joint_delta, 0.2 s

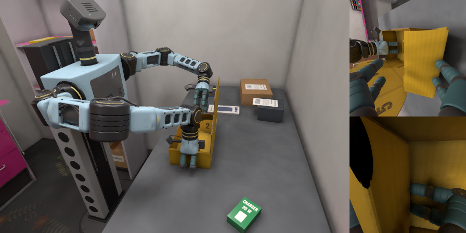R joints 99 22 -115 93 -86 76 156, 468 -96 771, 1 -16 -99, -5 99 -16, 8, tips 19 -14 106, 19 10 104, -19 11 104, -19 -14 106. L joints 74 74 -83 105 138 -58 -76, 452 179 885, 4 -84 -55, -3 55 -84, 91, tips 19 56 130, 19 -51 131, -19 -51 131, -19 56 130. Torso joints 582. Base. Camera 622 -659 1342, -29 82 -50, 95 30 -7

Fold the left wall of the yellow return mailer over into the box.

R494494498492499497498508t500502499i500508508m500507507r500503498 L525459501524483534566471t500485502i500519501m500519501r500479502 T499 B500500500
